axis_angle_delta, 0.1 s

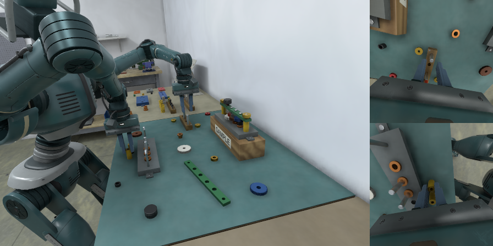R 254 4 40, 0 0 -100, -93 -38 0, 17. L 434 268 99, 0 0 -100, -93 -38 0, 26. Base. Camera 595 -593 384, -19 91 -37, 98 17 -8

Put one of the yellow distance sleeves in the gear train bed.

right position: 0.0 0.0 0.2; rotation: 0.69 -0.40 0.60 0.1; gripper: 0.0
left rotation: 0.86 0.24 0.45 0.1
base: 0.0 0.0 0.0
